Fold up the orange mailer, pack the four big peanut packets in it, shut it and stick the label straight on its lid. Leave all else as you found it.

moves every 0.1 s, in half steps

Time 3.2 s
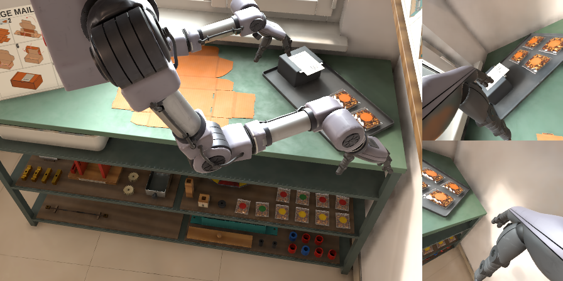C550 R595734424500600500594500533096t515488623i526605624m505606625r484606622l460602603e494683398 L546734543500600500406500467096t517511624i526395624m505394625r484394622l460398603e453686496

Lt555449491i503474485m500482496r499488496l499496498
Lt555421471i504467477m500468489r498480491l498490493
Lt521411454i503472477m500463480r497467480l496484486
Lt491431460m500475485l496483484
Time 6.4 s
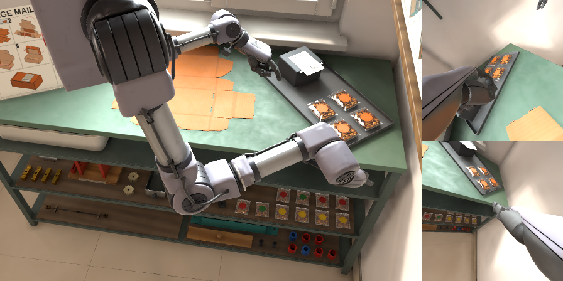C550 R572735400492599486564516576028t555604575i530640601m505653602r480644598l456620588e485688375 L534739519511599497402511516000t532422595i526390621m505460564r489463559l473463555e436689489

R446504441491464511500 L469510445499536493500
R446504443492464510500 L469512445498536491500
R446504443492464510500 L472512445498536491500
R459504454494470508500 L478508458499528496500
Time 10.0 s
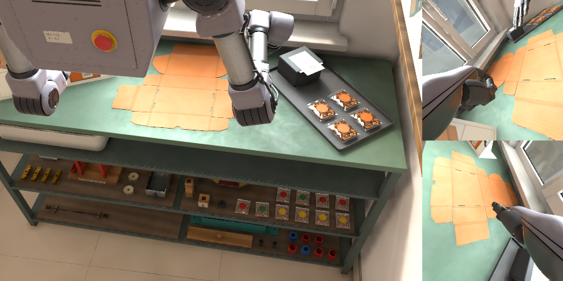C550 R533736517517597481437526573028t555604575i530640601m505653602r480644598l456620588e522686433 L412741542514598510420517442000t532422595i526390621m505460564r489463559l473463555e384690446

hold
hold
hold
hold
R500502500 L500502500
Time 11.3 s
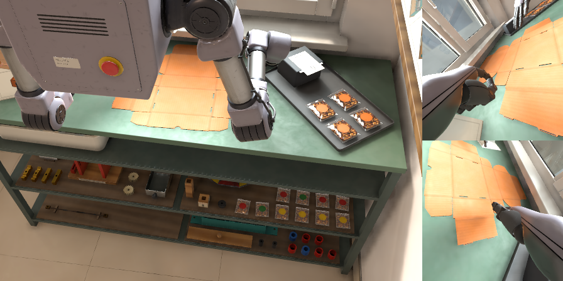C550 R533754517517597481437526573028t555604575i530640601m505653602r480644598l456620588e522700433 L412759542514599510420517442000t532422595i526390621m505460564r489463559l473463555e384704446

R500538500e500540500 L500538500e500540500
R500526500e504538499 L500528500e499540499
R500512500e504524499 Le499524499
hold
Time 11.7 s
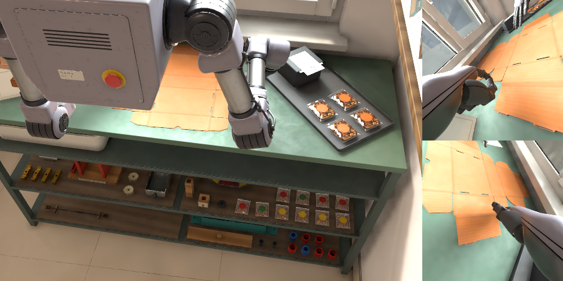C550 R533758516517597481437526573028t555604575i530640601m505653602r480644598l456620588e522708433 L412763542514598510420517442000t532422595i526390621m505460564r489463559l473463555e384712446

hold
hold
hold
R501522499 L504524499
R504542496500502500500 L507542499
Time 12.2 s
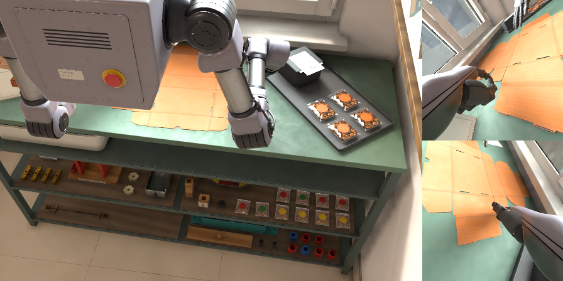C550 R533760517517597481437526573028t555604575i530640601m505653602r480644598l456620588e522708433 L413765542514599510420517442000t532422595i526390621m505460564r489463559l473463555e385712446

R504532496 L506530497
hold
R499500501 L500502500
hold
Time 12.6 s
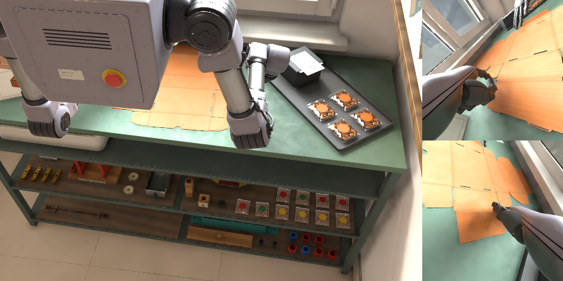C550 R534764516517597481437526574028t555604575i530640601m505653602r480644598l456620588e521708433 L413769542514599510420517442000t532422595i526390621m505460564r489463559l473463555e385712446

hold
R500504500 L500504500
R500510500 L501508501
R500510500 L500510503
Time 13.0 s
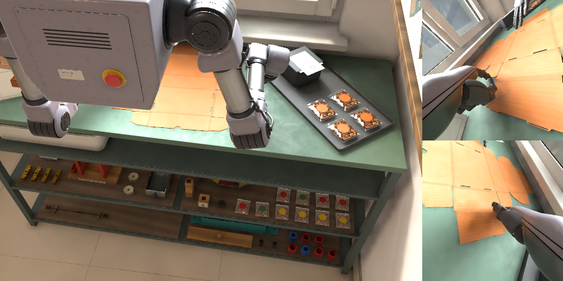C550 R534765516517597481438526574028t555604575i530640601m505654601r480644598l456620588e521708433 L413770542514598510420517442000t532422595i526390621m505460564r489463559l473463555e385712447

R500500500i500503496 L500500500
Ri500504495
Li500501501
Rm500499501
Ri500502497
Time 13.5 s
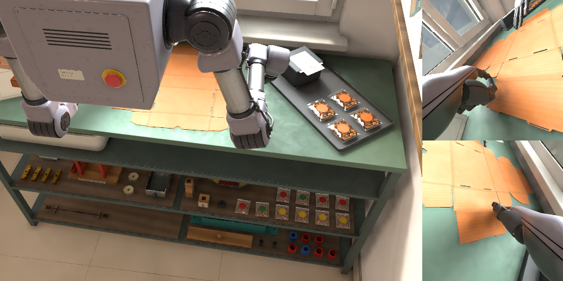C550 R534765516517597481437525574028t555604575i530641600m505654601r480644598l456620588e521708432 L413770542514598510420518442000t532422595i526389621m505460564r489463559l473463555e385712447

hold
Ri500500499
R494500497 L504500496500502500500
R486498494497500500500i500501499m500499501 L510500491
R479500486i500501499m500499501 L508500482i500501500
R478502479i501504495m500499501 L499502474497500500500
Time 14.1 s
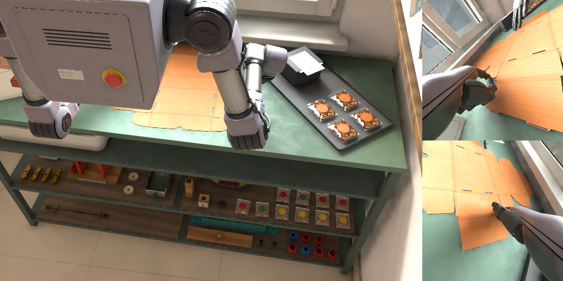C550 R531765515517597480437526574028t555604575i530640602m505653602r480644598l456620588e518709432 L415770540515598510420518443000t532422595i526390622m505460564r489463559l473463555e386712445

R478502466m500499502 L485502465496502498500
R474502456 L475502458494502497500
R469502447m500500501 L470502449493502495500
R465502443 L467502446493502495500i500499500
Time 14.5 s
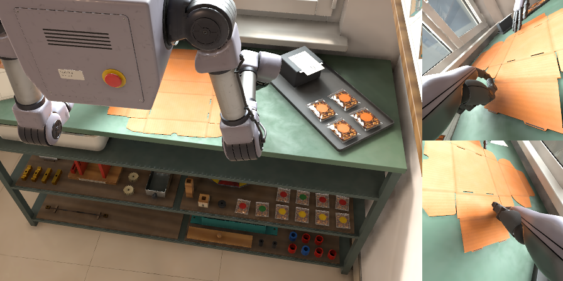C550 R526764507517597480438526574028t555604575i530640601m505653603r480644598l456620588e515709422 L410770532517598507420518443000t532422595i526391622m505460564r489463559l473463555e380711438

R462502440m500499501 L465502446493502495500
R462502440m500497503 L465502446493502495500i500498500
R463502441 L466502447493502495500
R466502442m500499500 L467502449493502495500i500498499
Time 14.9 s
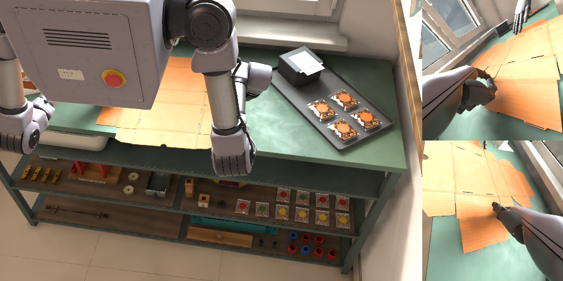C550 R518764494516597481438525574027t555604575i530640601m505651605r480644598l456620588e508708410 L402770520520598502420518443000t532422595i526391622m505460564r489463559l473463555e368708429

R468502443m500501498 L468502453494502497500i500499499
R469504450m500502497 L471502456494502497500i500499499
R475502460 L476502465
R479502468m500502498 L482502471496500498500i500498499
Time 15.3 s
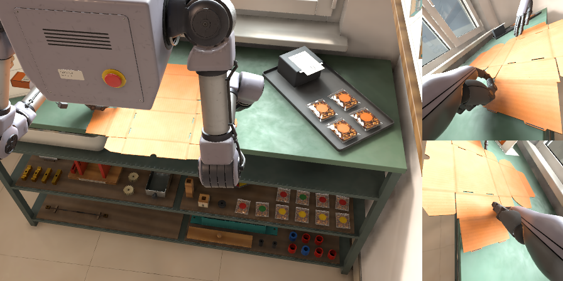C550 R511764484516597480438526574027t555604575i530640601m505652603r480644598l456620588e500705400 L396770510523597498420517443000t532422595i526391621m505460564r489463559l473463555e357703423

R484502474m500503498 L487502477496500498500
R488502478 L490500482497502497500
R491500487m500502498 L494502487
R495500494 L497502494
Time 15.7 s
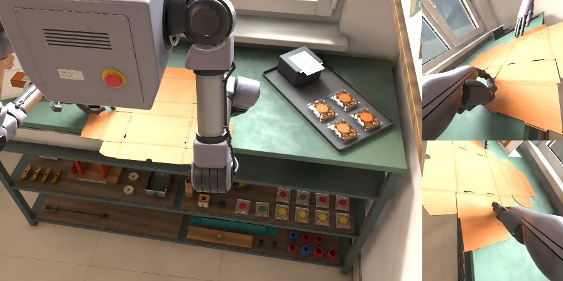C550 R509765479516597480438526574028t555604575i530640601m505654602r480644598l456620588e496704396 L393770506524597496420518443000t532422595i526391621m505460564r489463559l473463555e353701421

Rm500500499
Rm500501498
Rm500502497
R499502496
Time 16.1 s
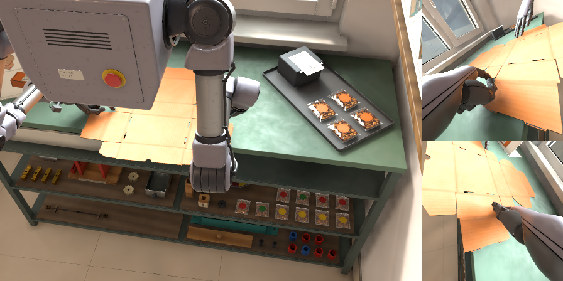C550 R508764479516597480438526574028t555604575i530640601m505653602r480644598l456620588e496704396 L393770506524597496420518443000t532422595i526391621m505460564r489463559l473463555e353701421

R498502491m500502498 Li500497499
R496500490
R498500491l500499500 L501500499
R506488503501496501500 L503486492499504501500
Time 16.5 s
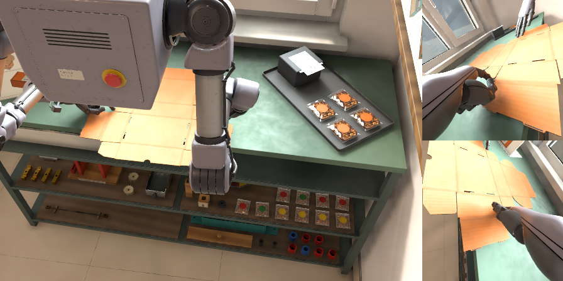C550 R508764478516597480438526574028t555604575i530640601m505654602r480644598l456620588e496703395 L393770506524597496420518443000t532422595i526391621m505460564r489463559l473463555e353701421

R516474518503494503500 L507472481499508501500
R531484550509490510500m500500501l499504495 L515474451500516503500
R545506580516486518500 L525484421500524503500i500501501
R556518592520484522500m500498502 L533490403499528501500i500502501
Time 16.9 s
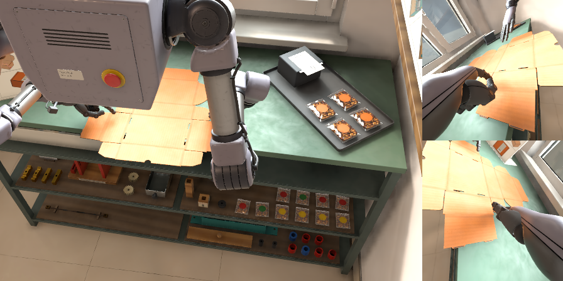C550 R514762488511599488431516571029t555604575i530640601m505655601r480644598l456619589e512704400 L396765495522597493413516452000t532422595i527388620m505460564r489463559l473463555e352698414

R556518595520484522500m500499501 L532492401497528503500
R552520596520484522500 L531492402497528503500
R550520598521486524500 L531492402497528503500
R534522601520486522500 L530502408497526503500
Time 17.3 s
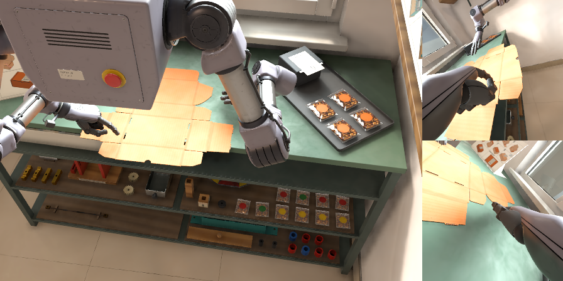C550 R525767509494600503422494563028t555604575i530640601m505654602r480644598l456620588e531703418 L403763473517598488405513471000t532422595i526390621m505460564r489463559l473463555e361693400

R512526603517488519500 L528512421499522501500
R485530603515488519500 L517524447499514501500
R472532600513488518500 L509534471
R463528590509490513500 L503530492
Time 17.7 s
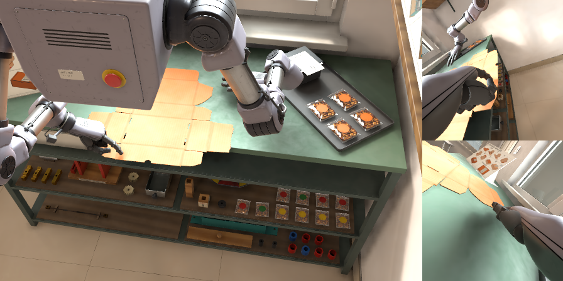C550 R523773532479597513419475553028t555604575i530640601m505654602r480644598l456620588e529704445 L407768461515598485402512482000t532422595i526390621m505460564r489463559l473463555e372691394

R455524576507492510500 L501520499
R449520557504492504500 L499516499
R445516541501492501500 L500516500
R446510527 L500510500
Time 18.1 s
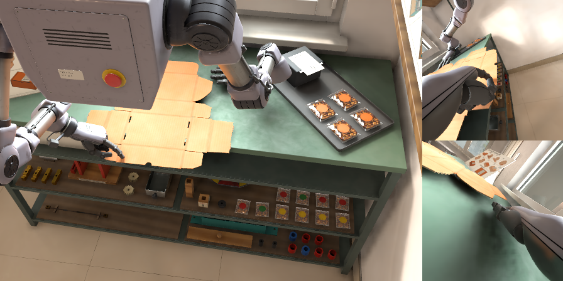C550 R513778545473595514417469546028t555604575i530640601m505654602r480644598l456620588e521702464 L407772461515598485402512482000t532422595i526390621m505460564r489463559l473463555e372692395

R448504517500498500500 L500504500
R451502512500496497500
R454502512
R452500516500498500500 L500500500
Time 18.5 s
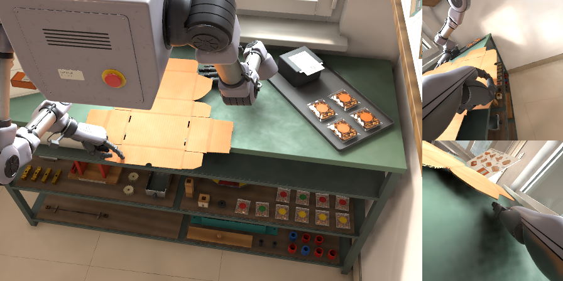C550 R502778549473595514416470545028t555604575i530640601m505654602r480644598l456620588e514703467 L407773461515598485402512482000t532422595i526389621m505460564r489463559l473463555e372693395

R453502513
R470502508500498500500
hold
hold
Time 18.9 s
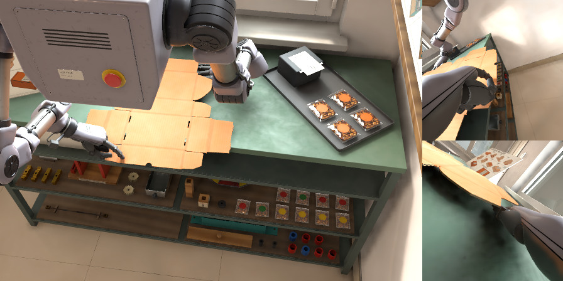C550 R495778551473595513415470544028t555604575i530640601m505654602r480644598l456620588e509702469 L407773460515598485402512482000t532422595i527389621m505460564r489463559l473463555e372693395

Li500501500
R500500500
L500486500i500501500
L501468501
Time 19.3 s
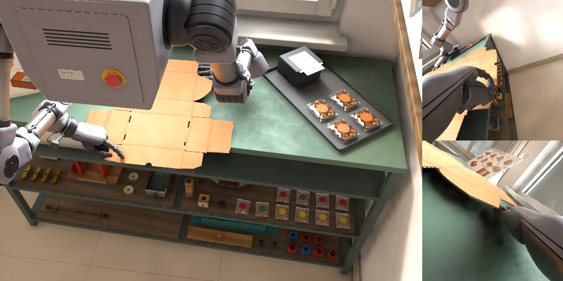C550 R495778551473595513415470544028t555604575i530640601m505654602r480644598l456620588e510702469 L407771460515598485402512482000t532422595i526390621m505460564r489463559l473463555e372692395

L501466510502490496500
L502474523505478490500
L503486533508472488500
L505498536506470486500i500499500
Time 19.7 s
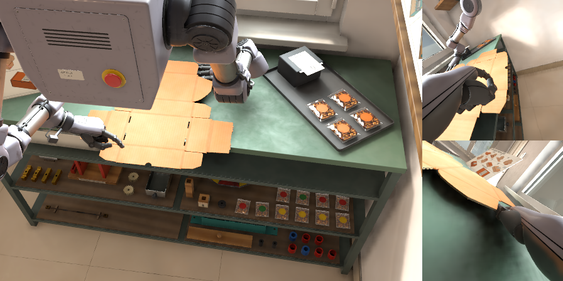C550 R495778551473595513415470544028t555604575i530640601m505654602r480644598l456620588e510702469 L408766465522597491407518469000t532422595i526390621m505460564r489463559l473463555e367690393

L505504536508466485500
L504506537508466485500
L504508537508466485500
L506510543508466485500
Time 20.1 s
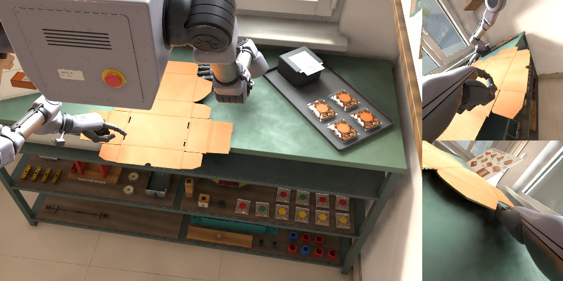C550 R495778551473595513415470544028t555604575i530640601m505654602r480644598l456620588e510702469 L409767474534594502420530448000t532422595i527389621m505460564r489463559l473463555e363689393

L508522541508474488500
L506536540506484492500
L506536527503492497500
L502528511
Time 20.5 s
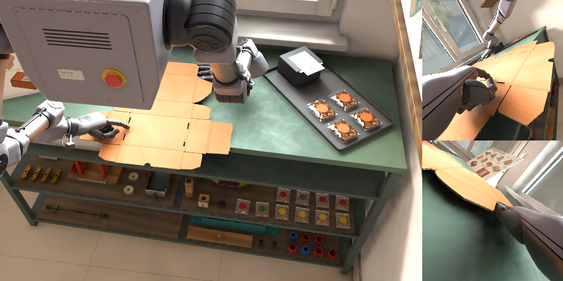C550 R495778551473595513415470544028t555604575i530640601m505654602r480644598l456620588e510702469 L411773482539591511430537439000t532422595i527389621m505460564r489463559l473463555e365693398

L500524500500498500500
R500498500 L499526499i500503501
R500484500 L503524500
R501466501500498500500t501500500 L503524500t500504504i499505502
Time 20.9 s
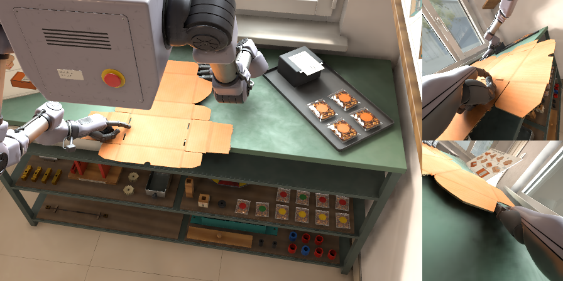C550 R495777551473595513415470544028t554604575i530640601m505654602r480644598l456620588e509703468 L411774482541590512431540439000t532419591i527384618m505459563r489462559l473463555e364693399

R501452499499496501500 Lt500504505m500501501
R503442494499496501500t501500500 Lt500505506i499506503
R501432486496496501500 Li499507504
R500424479494496503500t502500499 Lt501506506i499508504
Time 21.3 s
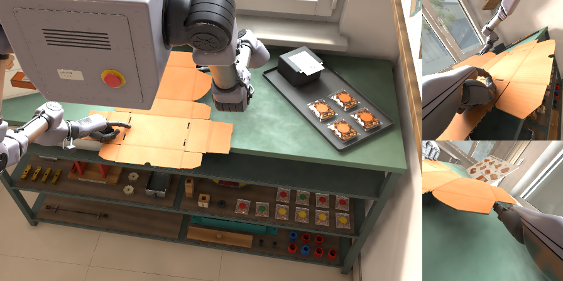C550 R494765549472595511414470542028t555604575i530640601m505654602r480644598l456620588e510705462 L411774482541590513431541440000t532420592i527383618m505460563r489462558l473463555e364694399

R497416470494496503500 Lt501506507i499510504m500501501
R498410459493494504500t502499499 Lt501506507i499511505m500501501
R496412447491492505500t502499500 Lt500506507i498515506
R493414439490492507500t501499500 Lt500506506i498516506
